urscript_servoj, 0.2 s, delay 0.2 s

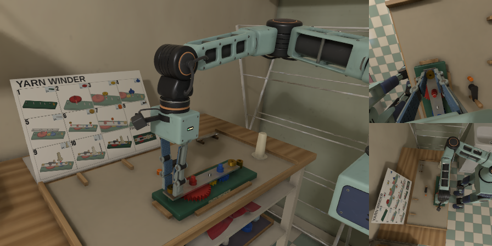R joints 20 81 84 113 96 -81 -3, 400 255 76, 0 0 -100, 100 7 0, 24. Torso joints 423. Base. Camera -2 589 416, 70 -63 -34, -66 -75 4
servoj([0.3496, 1.4180, 1.4591, 1.9654, 1.6731, -1.4148, -0.0471])
rq_move(211)
set_torso([0.423])
set_base([0.000, 0.000, 0.0000])

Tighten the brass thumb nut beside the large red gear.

servoj([0.3444, 1.3713, 1.4304, 1.9695, 1.7032, -1.3684, 0.9206])
rq_move(219)
set_torso([0.422])
set_base([0.000, 0.000, 0.0001])
